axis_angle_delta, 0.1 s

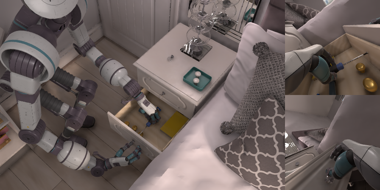R 528 -188 385, 46 89 0, 82 -43 38, 41, tips 29 30 153, 34 91 155, 9 91 154. L 589 23 374, 23 -11 -97, -88 39 -26, 25, tips 21 -34 153, 33 -77 154, 9 -80 154. Base. Camera 793 -895 2018, -15 55 -82, 97 23 -3

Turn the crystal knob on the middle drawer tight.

right position: 0.6 -0.3 -1.2; rotation: -0.89 -0.39 -0.24 0.3; gripper: 3.9; thumb: -1.0 0.2 -0.1; index: 0.0 0.1 0.0; middle: 0.0 0.1 0.0
left position: 0.0 -0.2 0.0; rotation: -0.98 0.16 0.10 0.2; gripper: 1.0; thumb: 0.5 -3.8 -1.5; index: -0.2 1.7 -0.6; middle: -0.1 1.8 -0.8
base: 0.0 0.0 0.0
